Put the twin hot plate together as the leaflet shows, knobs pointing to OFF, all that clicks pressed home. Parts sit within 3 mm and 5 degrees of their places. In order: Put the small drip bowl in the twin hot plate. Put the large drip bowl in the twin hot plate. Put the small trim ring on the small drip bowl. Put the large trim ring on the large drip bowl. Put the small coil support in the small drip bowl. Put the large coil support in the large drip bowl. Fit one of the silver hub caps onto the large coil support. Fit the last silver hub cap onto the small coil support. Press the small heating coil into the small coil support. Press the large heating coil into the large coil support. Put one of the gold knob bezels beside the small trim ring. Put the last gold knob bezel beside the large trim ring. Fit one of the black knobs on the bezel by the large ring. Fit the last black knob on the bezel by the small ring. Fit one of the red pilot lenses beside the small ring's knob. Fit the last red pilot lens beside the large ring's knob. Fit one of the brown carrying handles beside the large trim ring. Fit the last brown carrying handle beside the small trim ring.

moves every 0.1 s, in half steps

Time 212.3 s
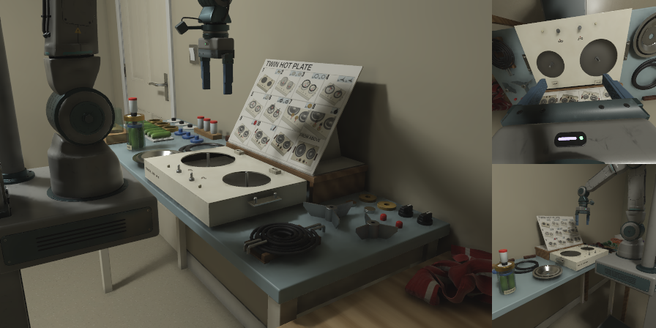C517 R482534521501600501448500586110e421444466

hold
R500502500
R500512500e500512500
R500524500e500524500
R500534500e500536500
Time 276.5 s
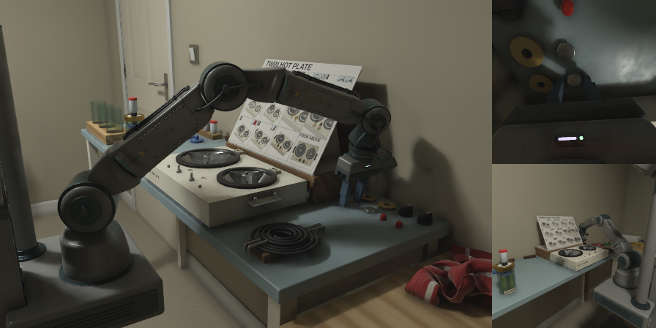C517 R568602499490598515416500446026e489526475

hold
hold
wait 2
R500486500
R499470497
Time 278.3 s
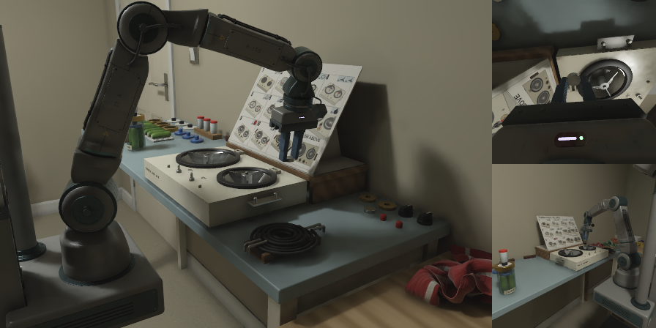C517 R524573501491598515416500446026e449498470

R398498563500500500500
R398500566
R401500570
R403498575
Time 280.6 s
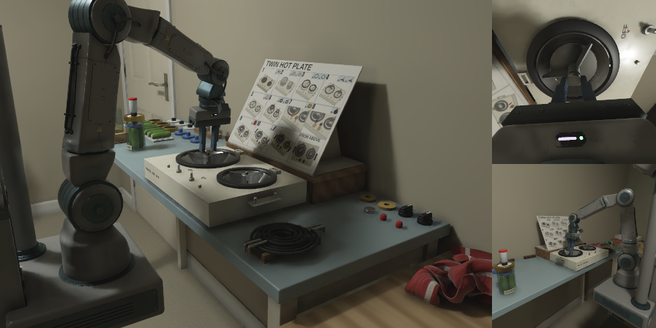C517 R473581546491598515416500446026e427492473

R500510500
R500512500
hold
hold
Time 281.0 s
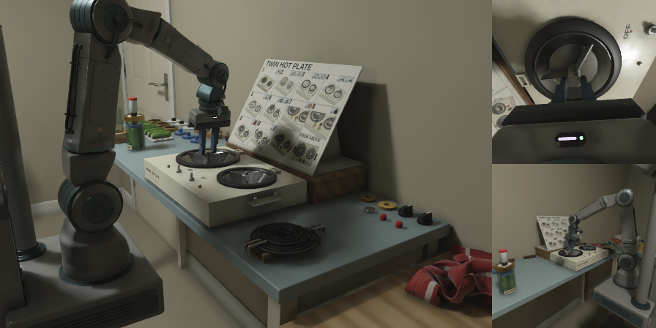C517 R473582546490598515416500446026e428493473

R501502498
hold
hold
R501506498
R501512498
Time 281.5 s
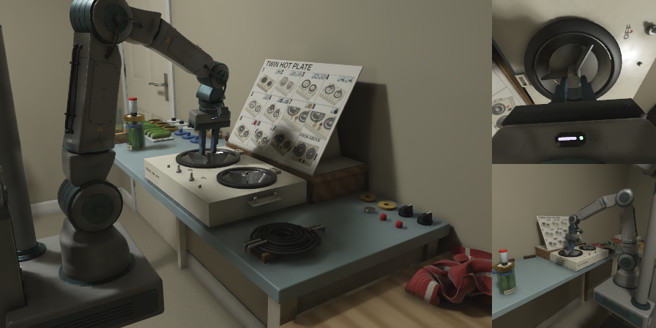C517 R472583546491598515416500446026e428493473

R501516498
R501522498
hold
hold
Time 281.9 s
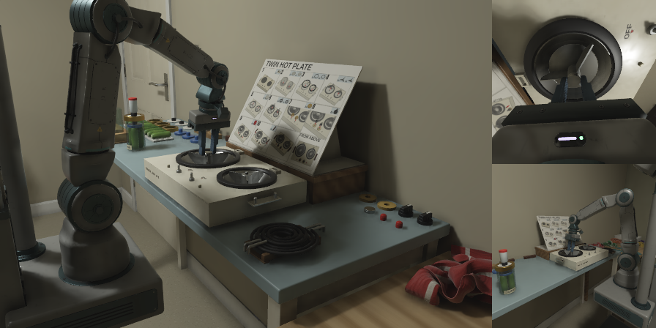C517 R472583547491598515416501446026e428493473

R501510498
R501502498
R501498498
R501496498
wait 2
R500500500
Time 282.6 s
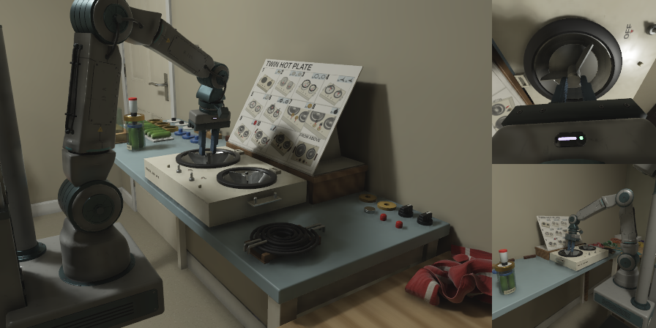C517 R472583547491598515416500446026e428493473

hold
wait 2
R501500498500500500512
hold
hold
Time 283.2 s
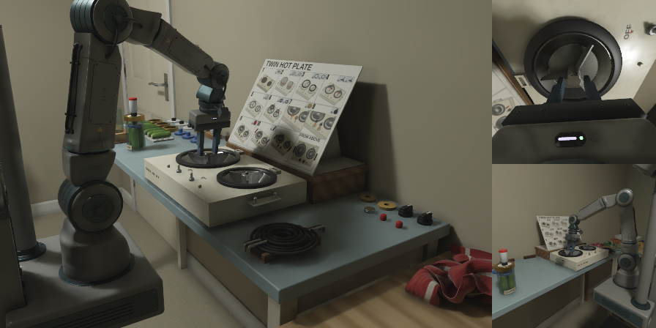C517 R473583546490598515416500446038e428493473

hold
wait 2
R500484500500500500504
R504472495498500499500
R523474480498502499500
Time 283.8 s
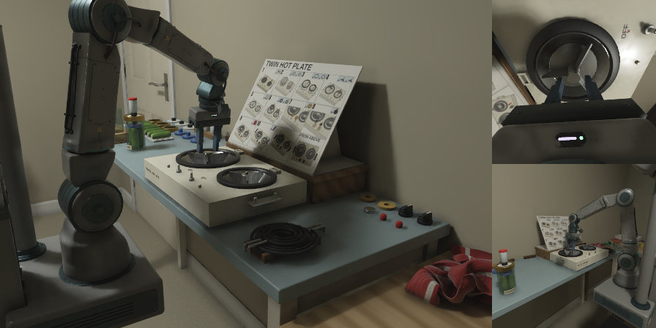C517 R473580546491599514416500446042e427492473

R546484460498504499500
R567492441498510499500
R578496427498514499500
R588500421498516499500
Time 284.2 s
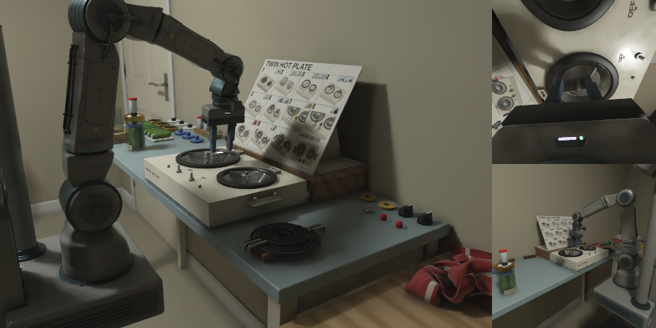C517 R485578534492599514412500452042e428492471

R592500418496518498500
R592500416495520497500
R592500416495522497500
R592502416495524497500
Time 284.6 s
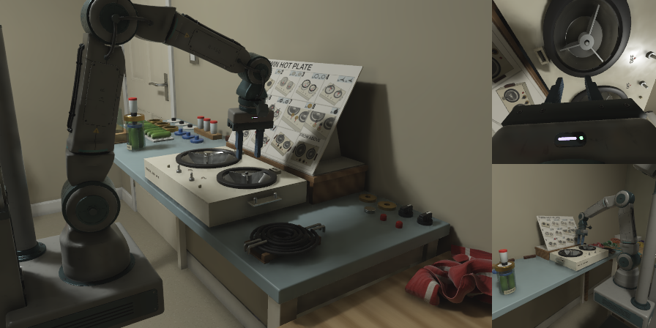C517 R505577516495599512406500465042e434493470

R592502418495524497500
R591500420495524497500
R592500421494526499500
R597502425494526499500
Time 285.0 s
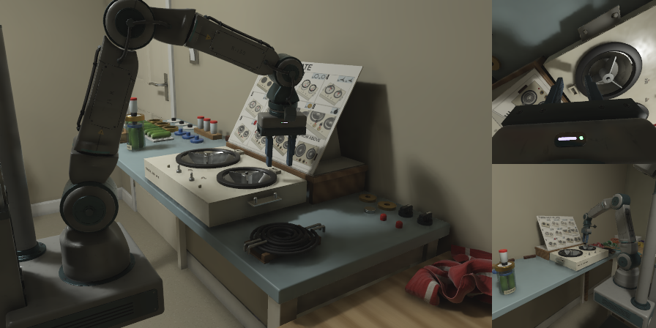C517 R524578499498600509402500483042e444496470

R602502432494524499500
R608500444495524497500
R613500455495524497500
R619502476494524499500
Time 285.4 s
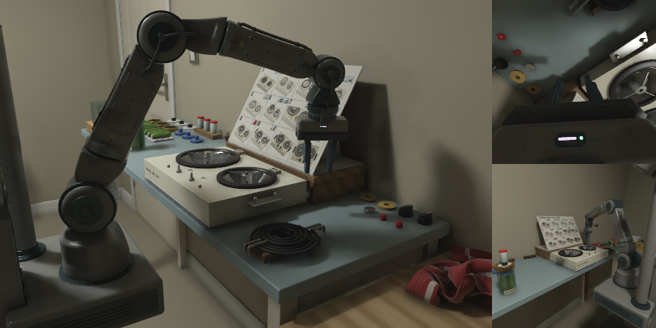C517 R547577486500600505400500501042e462503471

R620508496494522499500
R614524514496520500500
R602544519496516498500
R575564515496514498500
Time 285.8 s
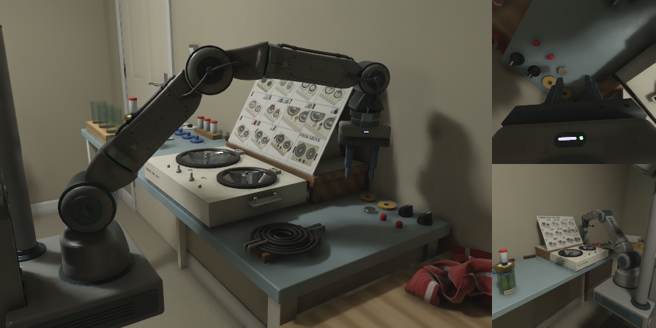C517 R571582486500600501401499515042e484521475

R544574510498510499500
R520562505498506499500
R507544504
R499522502
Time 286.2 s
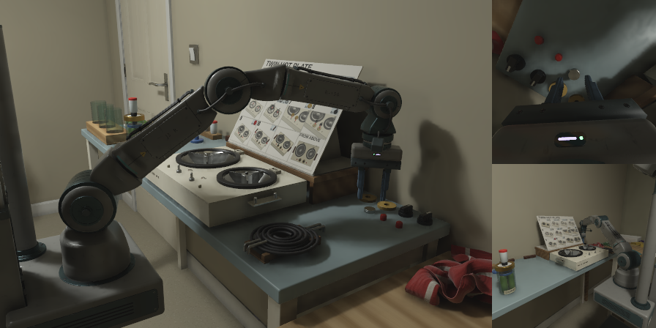C517 R577595488500600500402500521042e491529477

hold
hold
hold
hold
R501512498
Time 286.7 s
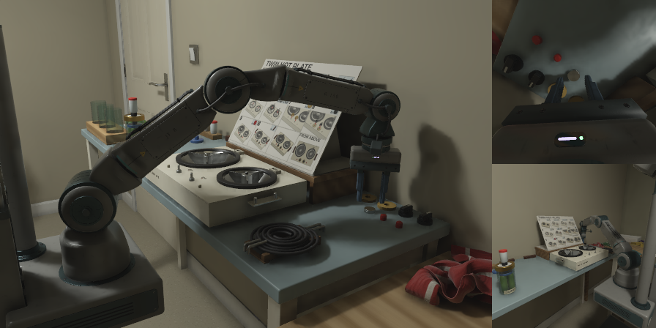C517 R577596488500600500402500521042e490529477

R501522498
R499526497
R498522499
R500516500
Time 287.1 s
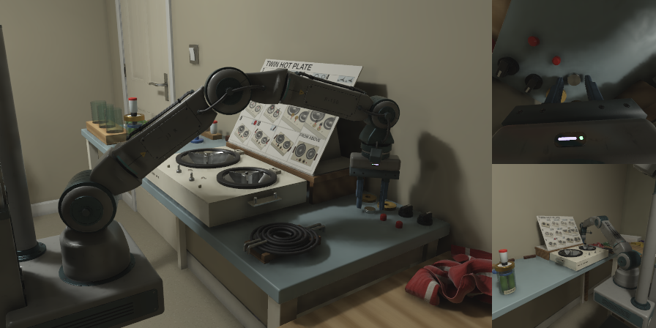C517 R577601487500600500402500521042e491529477

R500512500
hold
hold
R500500500
hold
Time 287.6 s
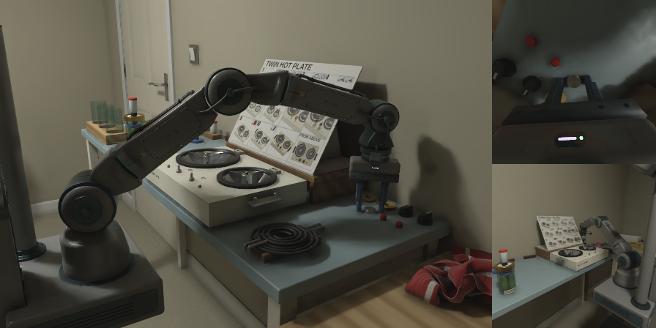C517 R577603487500600500402500521042e491529477

R500500500500502500460
R500500500500502500460
R500500500500500500464
hold
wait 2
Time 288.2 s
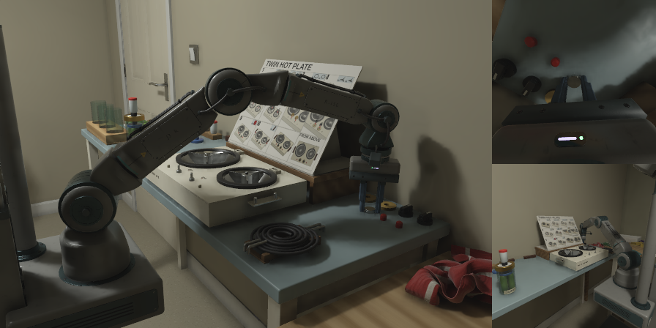C517 R577603487500600500402500521026e491529477

R500486500
R500470500
R496448500
R488432501
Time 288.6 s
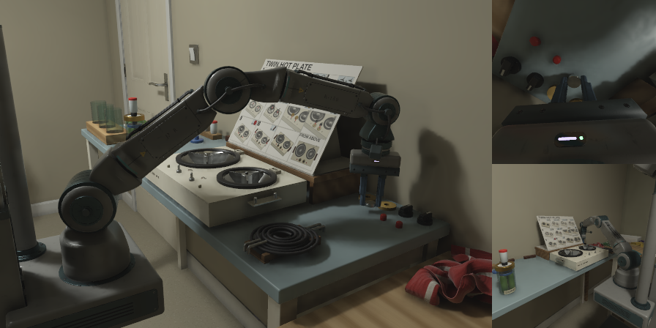C517 R577597487500600500402500521026e490528477

R465414507
R437412511
R408428515
R388452519
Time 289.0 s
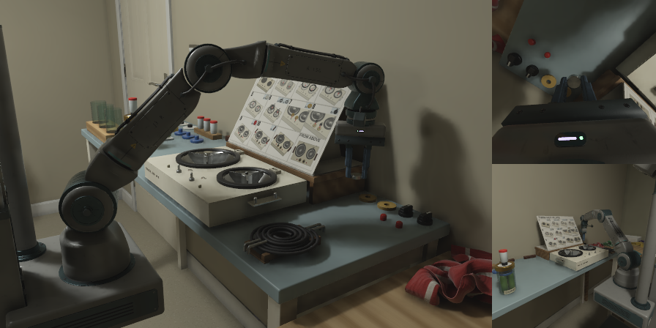C517 R565580490501600500402501521026e478515476

R378474521
R374488521
R374498521
R373500522
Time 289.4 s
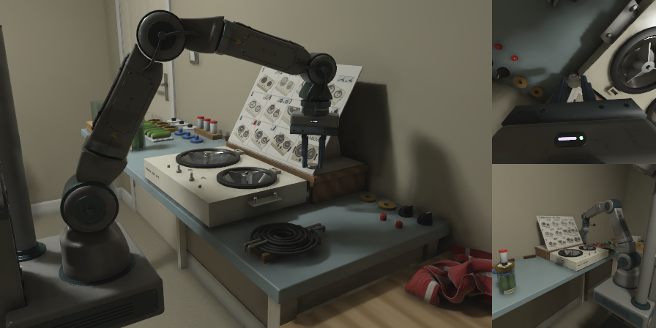C517 R538577494501600500402501521026e454500474

R373500522
R377500520
R387502518
R404504515
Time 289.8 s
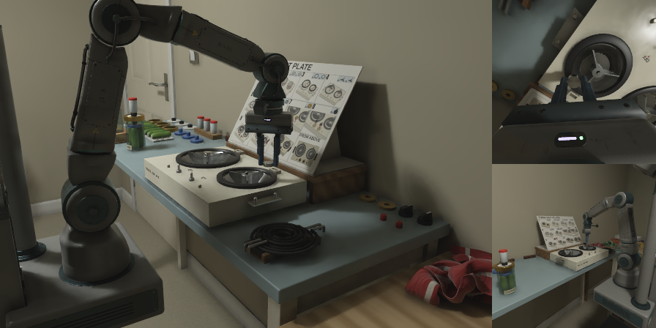C517 R512577499501600500402501521026e434493469

R432508511
R456510507
R480506504
R495502502
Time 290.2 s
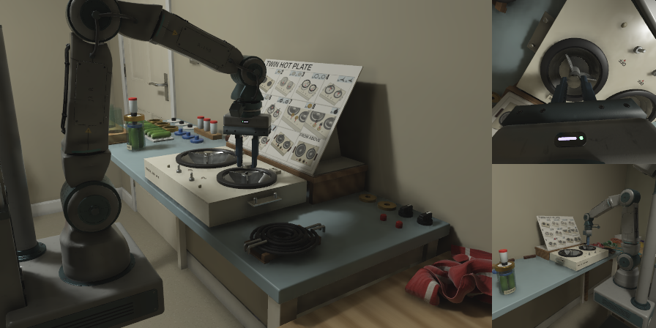C517 R502579501500600500402500521026e426492466

hold
hold
hold
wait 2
R500506500
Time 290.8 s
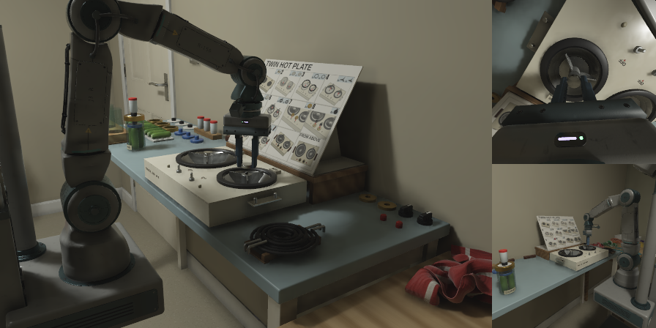C517 R502579501500600500402500521026e426492466

R500512500
R500514500
R500510500
R500510500
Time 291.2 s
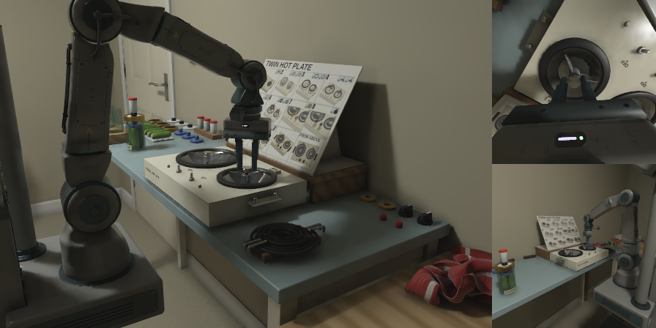C517 R502581501500600500402500521026e427492467

R500512500
hold
hold
hold
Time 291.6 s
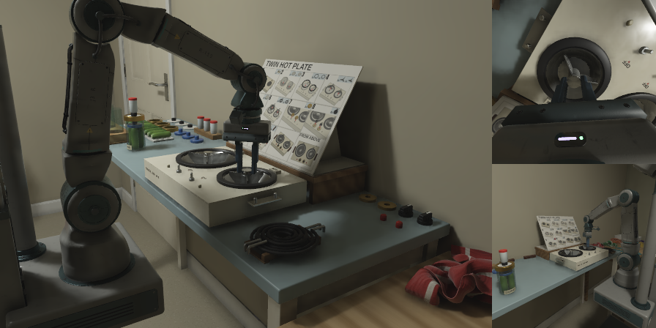C517 R502583501500600500402500521026e428492467

hold
R500506500
R500512500
R498516499
R498522499
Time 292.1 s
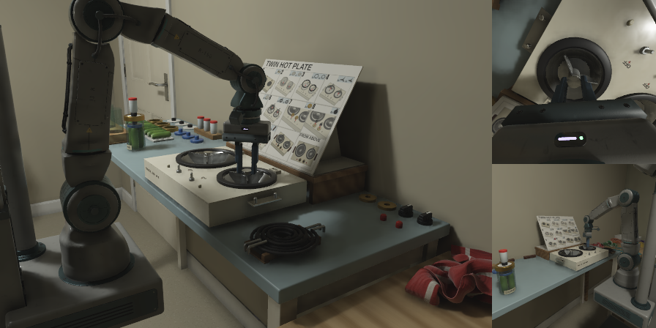C517 R502583501500600500402500521026e428492467

hold
R501518498
R501510498
R501500498
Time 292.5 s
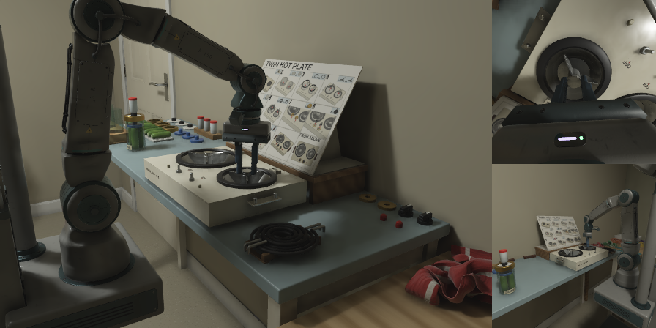C517 R502583501500600500402500521026e428492467

R501498498
R501496498
hold
hold
R500500500
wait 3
R500500500500500500512
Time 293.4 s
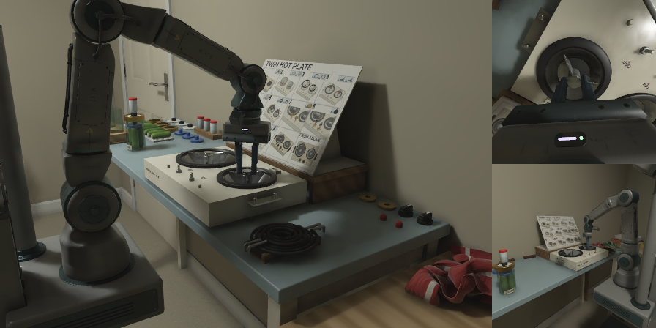C517 R502583501500600500402500521026e428492467

hold
hold
hold
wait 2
R501484498500500500494
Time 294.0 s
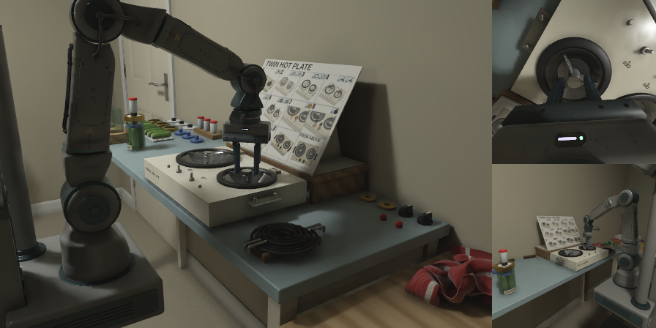C517 R502583501500600500402500521038e428492467

R500472496500502500500
R500474478500516500500
R501486458500534500500
R501492443500552500500
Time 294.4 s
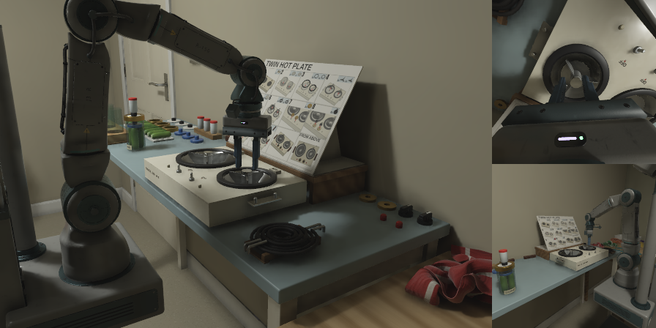C517 R502579497500600500406500533032e425492465

R501496438500568500500
R501498443498576499500
R501500447498578499500
R501500449500578500500
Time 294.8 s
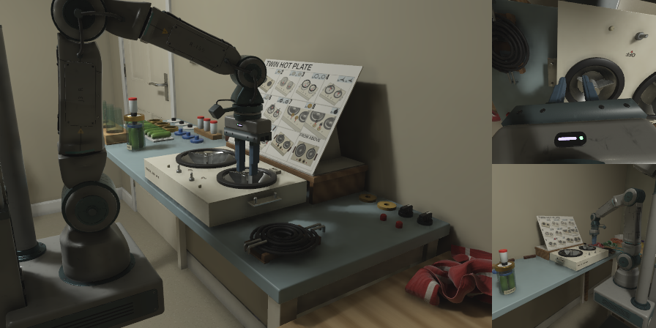C517 R502578485500600500435500576032e421491462

R501500452500578500500
R502498454498578499500
R501498456498578499500
R501500456500578500500
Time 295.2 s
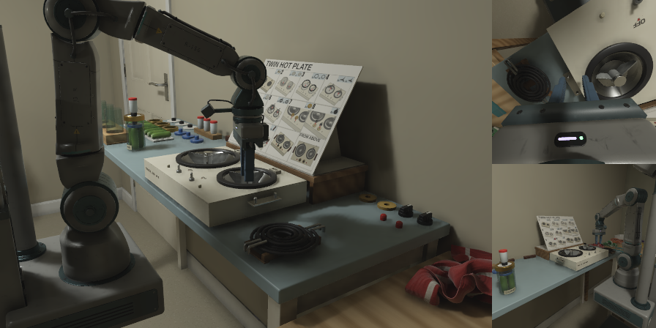C517 R502578475500600500488500599032e420491461

R501500456500580500500
R501500458500580500500
R500500460500578500500
R500500460499578502500
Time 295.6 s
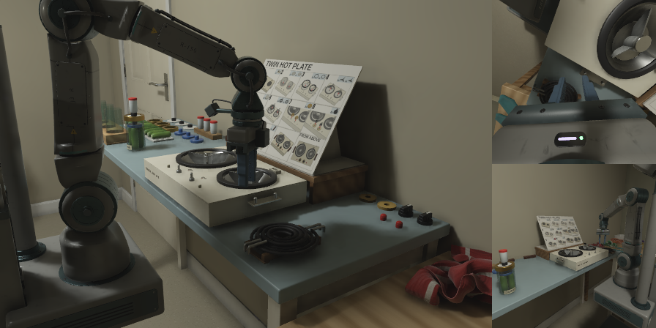C517 R502578465500600501545499589032e419491460

R502500461497578501500
R502500459498578499500
R501502458498578499500
R501502458500580500500
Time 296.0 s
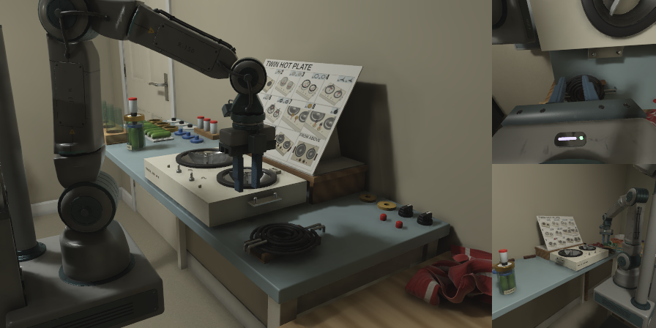C517 R502578457500600500586500550032e419491460

R501502458500580500500
R501502456500578500500
R501504456498578499500
R502508454498578499500
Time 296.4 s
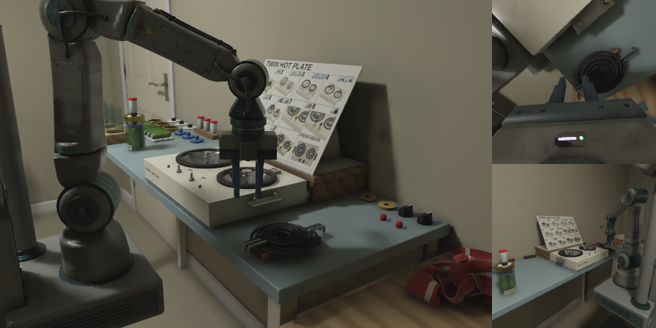C517 R502579447500600500600500494032e420491459

R501510452500578500500
R501516449500578500500
R501522449498578499500
R501530456498570499500
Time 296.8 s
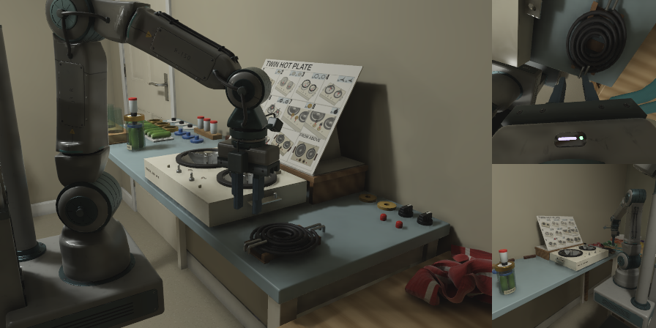C517 R502582437500600500580500440032e423491459

R500538464500558500500
R500540478500540500500
R501532489500522500500
R499518497
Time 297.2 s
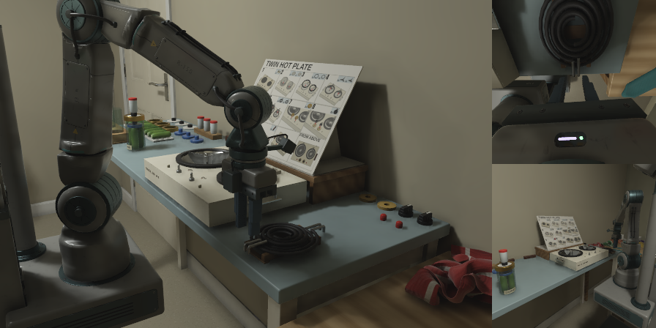C517 R502590431500600500557500418032e429492458

hold
R500500500
hold
hold
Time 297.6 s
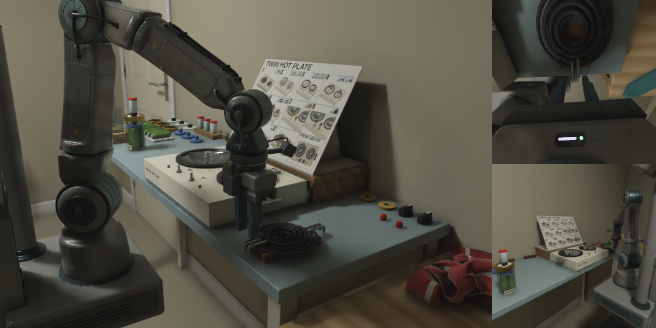C517 R502590431500600500557500418032e429492458

hold
R502512496500502500500
R503524495500504500500
R503526495
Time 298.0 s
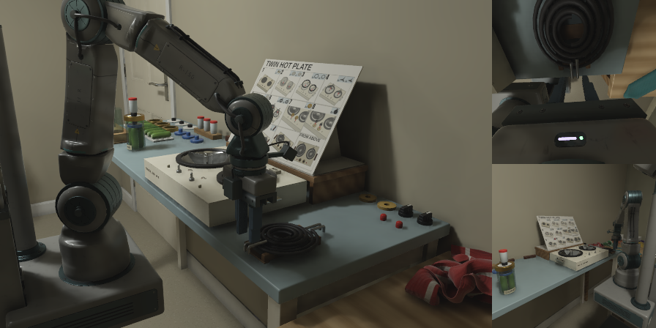C517 R503593431500600500556500417032e431492458

R501520498500502500500
R501516498
R500512500
hold
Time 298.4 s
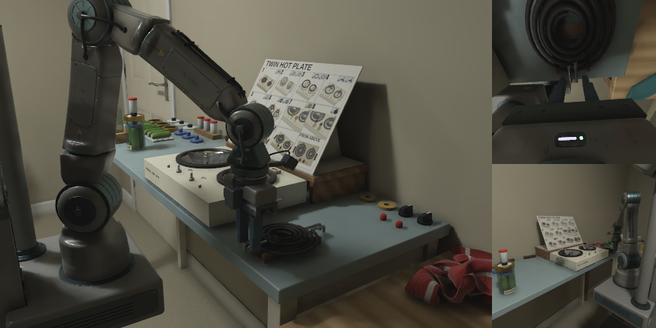C517 R503597430500600500555500417032e433493458

hold
R500500500
hold
R500500500500500500468
hold
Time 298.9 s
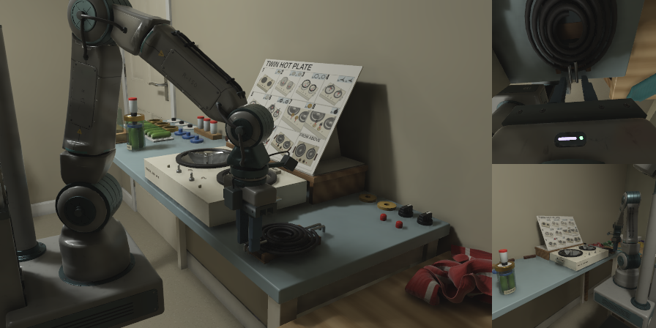C517 R503597430500600500555500417017e433493458

hold
hold
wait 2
R500480500
R502458501500498500500
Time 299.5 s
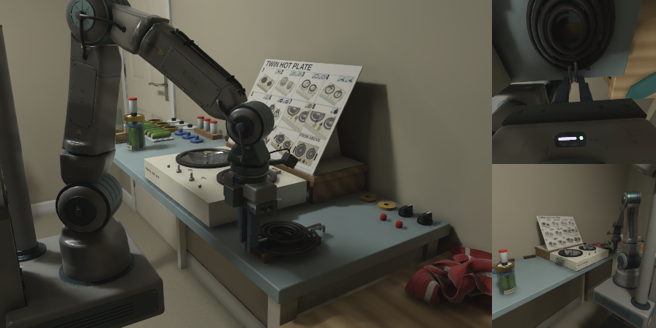C517 R503594430500600500555500417017e432493458

R502438510500484500500
R504430524500466500500
R508436546500444500500
R514448567500428500500
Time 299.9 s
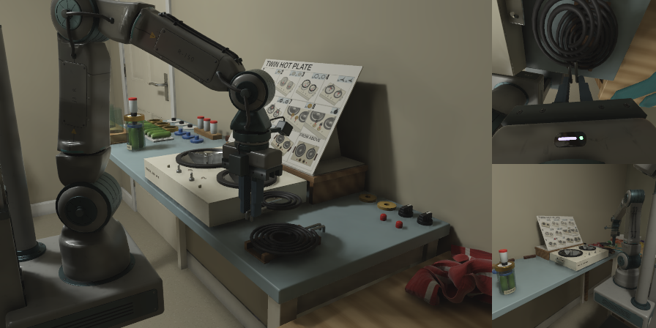C517 R504581437500600500578500438017e425492459

R517464575500420500500
R515478574503420499500
R514490571503420499500
R513496569502420501500
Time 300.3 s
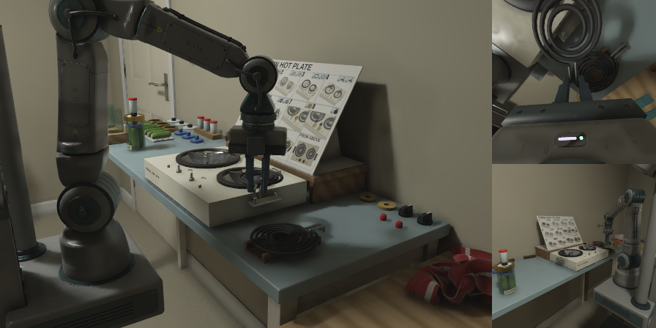C517 R508577453500600500600500493017e424491460

R511498568502418501500
R513498564502418501500
R513498564502418501500
R513500564502420501500
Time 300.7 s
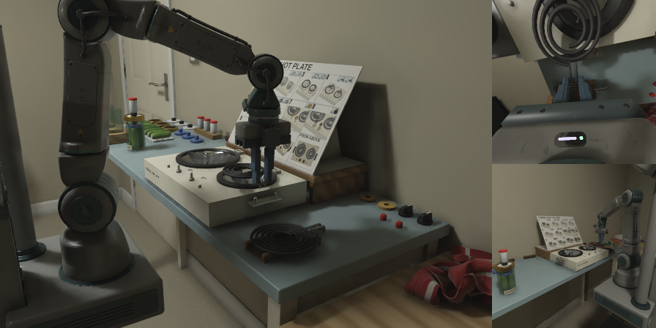C517 R510576467500600499586501551017e426492462

R511500563503420499500
R511500563503420499500
R513498564502420501500
R514500567502418501500
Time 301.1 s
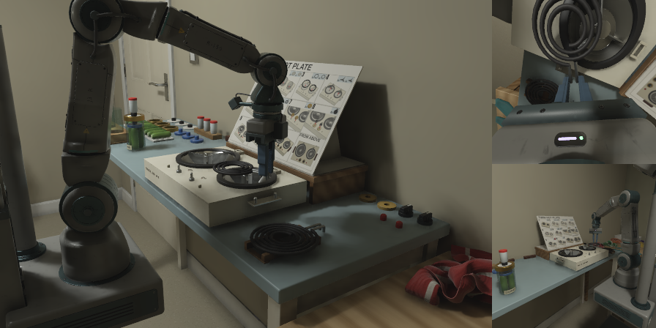C517 R513576481500600500542500591017e430492464

R513500569502418501500
R512500571502418501500
R514500576502420501500
R516500581502422501500
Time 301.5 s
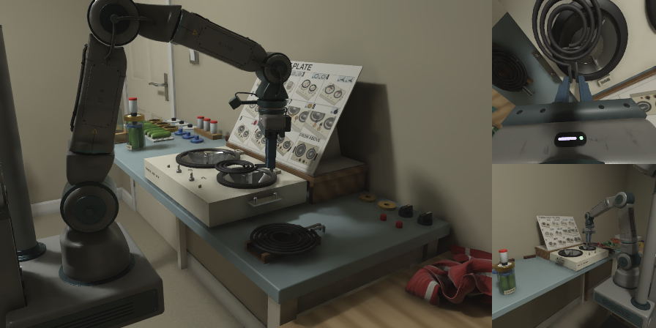C517 R516576497500600500483500599017e436493468

R515502583500428500500
R515504579500440500500
R510508561500460500500
R507510539502480501500
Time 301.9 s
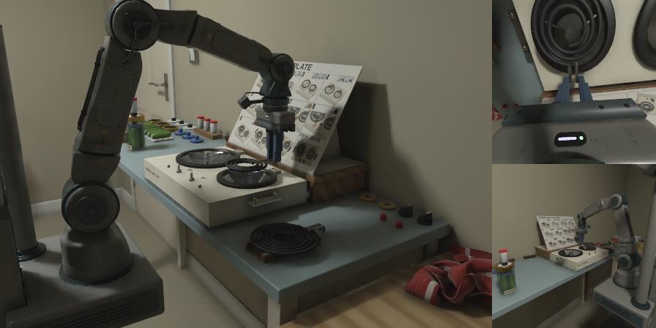C517 R519578511500600500447500585017e443496473

R504506520502492501500
R502502505500498500500
hold
hold
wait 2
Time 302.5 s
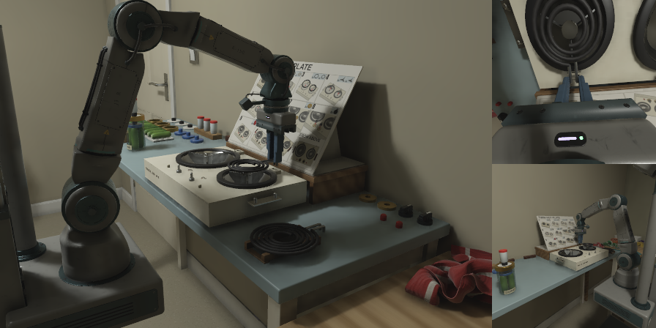C517 R520578513500600500446500584017e444496474

hold
R498506499
R498512499498500499500
R500514500
R500510500
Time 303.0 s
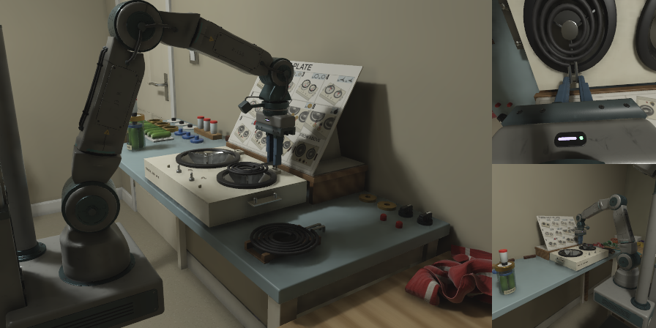C517 R520581513501600500446501584017e445496474

R500512500
R500514500
R500510500
hold
